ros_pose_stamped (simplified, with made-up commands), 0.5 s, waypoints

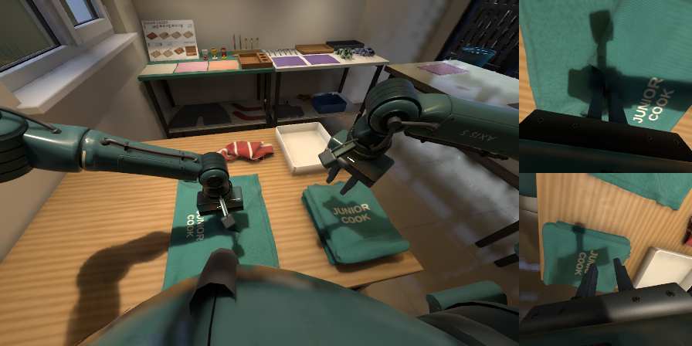R 359 -247 971, 14 0 -99, 86 49 13, 30. L 400 35 816, 0 0 -100, 1 100 0, 11. Base. Head -10 46. Camera 108 -14 1305, 68 -12 -72, -17 -99 0
right_pose: {position: {x: 0.3589, y: -0.2467, z: 0.9705}, orientation: {x: 0.502, y: 0.862, z: 0.037, w: 0.062}}
right_gripper: {position: 0.0296}
left_pose: {position: {x: 0.4004, y: 0.0352, z: 0.8162}, orientation: {x: 0.004, y: 1.000, z: -0.001, w: 0.002}}
left_gripper: {position: 0.0109}
base: {forward: 0.0000, left: 0.0000, turn_left: 0.000}
head: {pan: -0.173, tilt: 0.804}

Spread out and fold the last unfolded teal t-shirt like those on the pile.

right_pose: {position: {x: 0.3592, y: -0.2467, z: 0.9705}, orientation: {x: 0.502, y: 0.862, z: 0.037, w: 0.062}}
left_pose: {position: {x: 0.4004, y: 0.0421, z: 0.8134}, orientation: {x: 0.004, y: 1.000, z: -0.001, w: 0.001}}
left_gripper: {position: 0.0008}
base: {forward: -0.0001, left: 0.0000, turn_left: 0.000}
